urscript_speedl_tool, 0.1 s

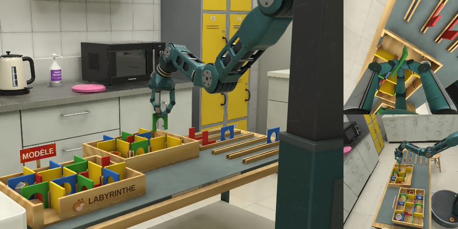R -39 333 1616, -2 100 5, 68 5 -74, 2, tips 0 -13 153, 6 4 151, -6 4 151. Base. Camera 486, 0 20 98, 100 0 0

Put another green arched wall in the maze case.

speedl(in_tool([0.001, 0.005, 0.074, 0.00, 0.00, 0.00]), a=5)
rq_move(251)
set_thumb([0.000, 0.000, 0.000])
set_index([0.000, 0.000, 0.000])
set_middle([0.000, 0.000, 0.000])
set_base([0.000, 0.000, 0.00])
